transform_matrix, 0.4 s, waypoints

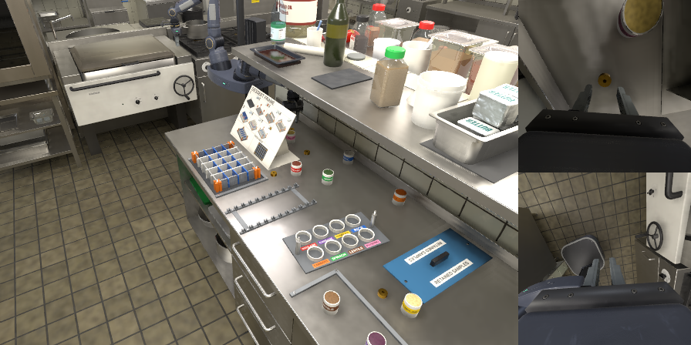R 260 -399 253, 1 0 -100, -29 -96 0, 18. L 210 770 62, 0 0 -100, 86 -50 0, 46. Base. Camera 1511 2028 1009, -52 -62 -59, -76 64 0
right matrix: 0.956 -0.295 0.007 0.260 -0.295 -0.956 0.000 -0.399 0.006 -0.002 -1.000 0.253; gripper: 0.018
left matrix: 0.503 0.865 -0.003 0.210 0.865 -0.503 -0.003 0.770 -0.004 -0.001 -1.000 0.062; gripper: 0.046
base: 0.000 0.000 0.000

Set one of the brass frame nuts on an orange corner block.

right matrix: 0.956 -0.295 0.007 0.260 -0.295 -0.956 0.001 -0.400 0.006 -0.003 -1.000 0.253
left matrix: 0.503 0.865 0.001 0.211 0.865 -0.503 0.003 0.772 0.003 -0.001 -1.000 0.017
